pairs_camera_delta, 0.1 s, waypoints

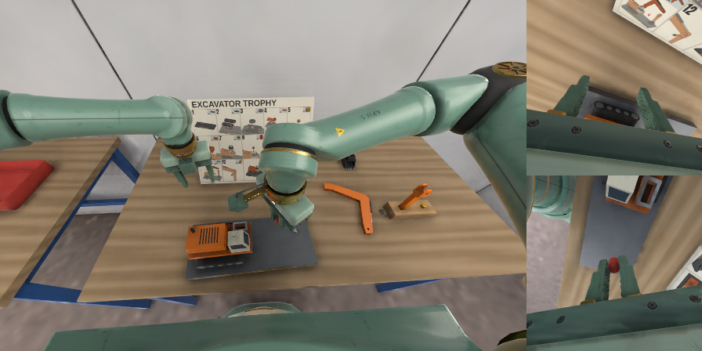R 36 100 403, 0 62 78, -59 -63 51, 15. L -191 13 519, 1 63 77, 96 -22 17, 68. Base. Camera 554, 0 -63 -78

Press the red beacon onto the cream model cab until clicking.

R: position x=-61 y=+2 z=-21 rotation rx=-0.5 ry=-5.1 rz=-5.5 grip=-15 | L: position x=-25 y=-11 z=+38 rotation rx=+0.3 ry=-0.2 rz=-0.2 | base forward=+0 left=+0 turn_left=+0.0
